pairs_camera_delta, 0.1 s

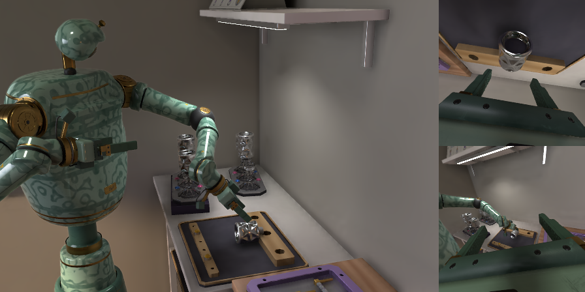R -246 -7 1136, 75 -14 65, 66 9 -75, 110. L 82 219 1529, 65 68 35, -18 -32 93, 83. Base. Camera 784, -3 -95 -30

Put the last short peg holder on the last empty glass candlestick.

R: position x=+0 y=+0 z=+0 rotation rx=+0.0 ry=+0.0 rz=-0.1 | L: position x=+0 y=+20 z=+1 rotation rx=-1.7 ry=-0.8 rz=-0.8 | base forward=+0 left=+0 turn_left=+0.0
